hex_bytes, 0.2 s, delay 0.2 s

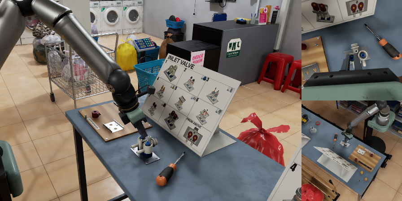R -14 509 810, 35 92 16, 41 0 -91, 12. Base. Camera 582, 1 43 90, 100 -3 0

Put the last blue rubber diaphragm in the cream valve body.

7F57EF810800800800F07800800800
